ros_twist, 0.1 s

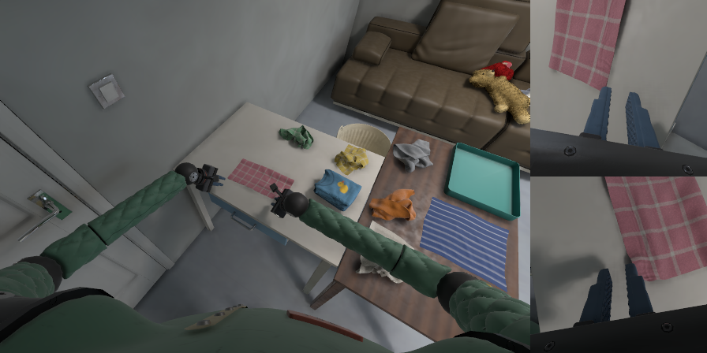R 651 14 802, 48 36 -80, 84 -46 30, 17. L 731 272 811, 44 -44 -79, -77 27 -58, 19. Base. Head 6 53. Camera 135 10 1689, 59 6 -81, 10 -100 0

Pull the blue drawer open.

right_twist: {linear: {x: 0.015, y: -0.004, z: 0.020}, angular: {x: -0.01, y: 0.09, z: -0.09}}
right_gripper: {position: 0.017}
left_twist: {linear: {x: -0.038, y: 0.001, z: -0.001}, angular: {x: 0.00, y: 0.00, z: 0.00}}
left_gripper: {position: 0.019}
cmd_vel: {linear: {x: 0.000, y: 0.000}, angular: {z: 0.00}}
head: {pan: 0.00, tilt: 0.00}
